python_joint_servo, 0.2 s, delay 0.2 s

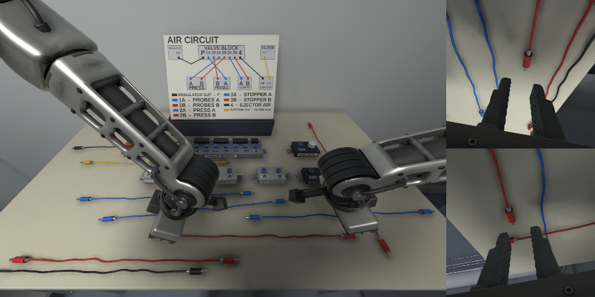R joints 105 52 -129 139 -107 94 -5, 279 -287 88, 2 -48 -88, 100 5 0, 24. L joints 116 6 -131 129 -82 73 13, 270 141 86, 5 48 -88, -100 10 0, 24. Torso joints 450. Base. Head 0 45. Camera 121 0 475, 71 0 -71, 0 -100 0
right.servo_j([1.841, 0.905, -2.243, 2.431, -1.863, 1.645, -0.086])
right.gripper.move(0.024)
left.servo_j([2.028, 0.100, -2.283, 2.249, -1.423, 1.268, 0.229])
left.gripper.move(0.024)
torso.move(0.450)
base.move(0.000, 0.000, 0.000)
head.move(0.001, 0.786)

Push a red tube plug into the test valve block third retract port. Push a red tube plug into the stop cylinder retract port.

right.servo_j([1.796, 0.932, -2.294, 2.429, -1.921, 1.645, -0.019])
left.servo_j([1.975, 0.042, -2.302, 2.206, -1.425, 1.269, 0.290])
